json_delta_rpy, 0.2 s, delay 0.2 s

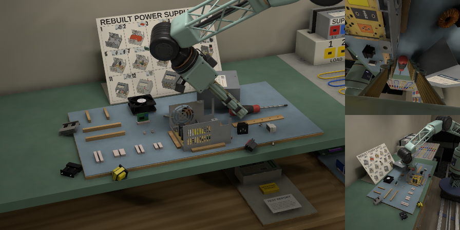R 794 394 41, -29 -60 -74, 90 -44 0, 42. Base. Camera -223 1558 816, 67 -59 -46, -67 -74 -3

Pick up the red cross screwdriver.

{"arm": {"position": {"x": -0.1, "y": -0.3, "z": -0.1}, "grip": 0.15}}
